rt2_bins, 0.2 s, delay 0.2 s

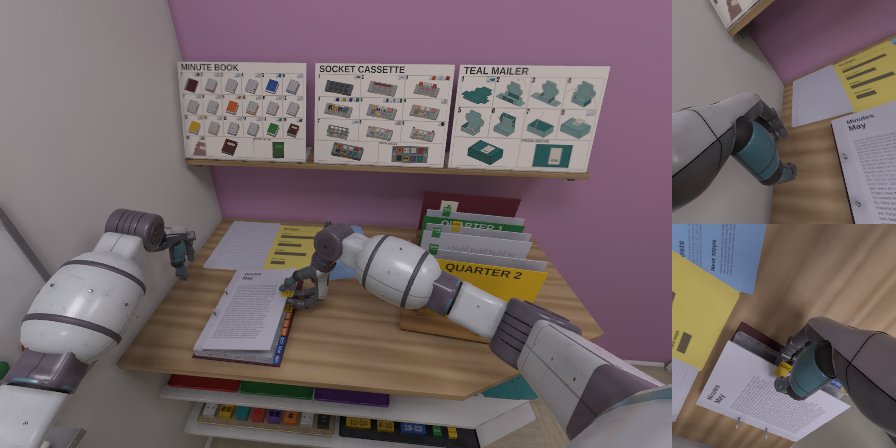R 748 -186 72, 45 75 -48, -29 -38 -88, 17, tips 22 40 153, 34 77 155, 8 79 154. L 896 65 157, 6 -2 -100, -98 20 -6, 52, tips 21 -22 153, 30 -94 154, 6 -94 154. Base. Head -26 34. Camera 126 -39 734, 75 -36 -56, -44 -90 0

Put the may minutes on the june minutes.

0 119 110 137 116 126 139 226 128 128 128 128 128 128 128 128 128 128 128 128 128 128 128 144 128 128 128 128 128 128 128 128 128 128 128 128 128 128
